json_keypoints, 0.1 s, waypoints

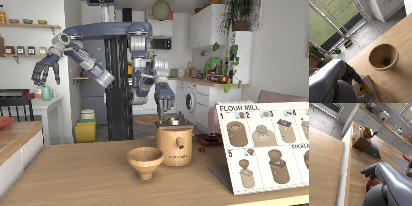R 442 -155 326, 5 0 -100, 100 1 5, 96, tips 15 -12 123, 21 106 124, 4 106 125, -13 107 122, -28 104 102. L 458 368 198, 0 0 -100, -93 -38 0, 11, tips 15 -28 124, 15 -64 125, 6 -45 63, -10 -43 56, -22 -42 51. Base. Camera 1319 508 401, -97 -19 -17, -19 98 0
{"right": {"points": [435.4, -154.2, 445.8, 383.8, -155.2, 322.9, 499.6, -154.0, 329.0], "thumb": [14.9, -12.0, 123.1], "index": [21.1, 105.6, 124.2], "middle": [3.9, 106.3, 125.3], "ring": [-12.5, 106.7, 121.6], "little": [-28.2, 104.4, 102.2]}, "left": {"points": [457.6, 368.2, 318.3, 443.7, 362.1, 198.2, 472.4, 373.8, 198.3], "thumb": [15.2, -28.3, 123.9], "index": [15.5, -63.7, 125.4], "middle": [6.4, -44.9, 63.2], "ring": [-10.1, -43.0, 55.7], "little": [-22.1, -42.3, 50.7]}, "base": [0.0, 0.0, 0.000]}

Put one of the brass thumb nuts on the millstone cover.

{"right": {"points": [436.7, -153.7, 445.3, 384.1, -155.1, 322.9, 500.0, -154.1, 328.0]}, "left": {"points": [458.0, 367.5, 317.3, 449.1, 363.3, 197.2, 467.7, 370.9, 197.3], "thumb": [16.1, -42.2, 120.3], "index": [17.4, -50.2, 121.4], "middle": [6.3, -44.9, 63.2], "ring": [-10.2, -43.2, 55.6], "little": [-21.7, -42.3, 50.6]}, "base": [0.2, 0.1, 0.000]}
